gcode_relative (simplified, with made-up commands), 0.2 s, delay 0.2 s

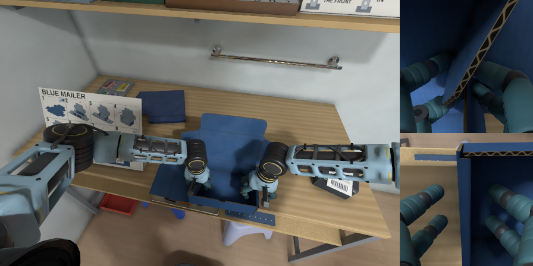R 422 -112 884, 0 1 -100, -5 100 1, 43, tips 19 -30 131, 19 29 131, -19 29 131, -19 -29 131. L 428 99 844, 7 -1 -100, 1 100 -1, 0, tips 19 -4 124, 19 -19 126, -19 -5 126, -19 12 129. Base. Camera 126 19 1498, 64 16 -75, 24 -97 0

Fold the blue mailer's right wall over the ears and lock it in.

T1 G91 G1 X3.1 Y-17.1 Z9.2 A2.3 B0.0 C0.0 S42.9
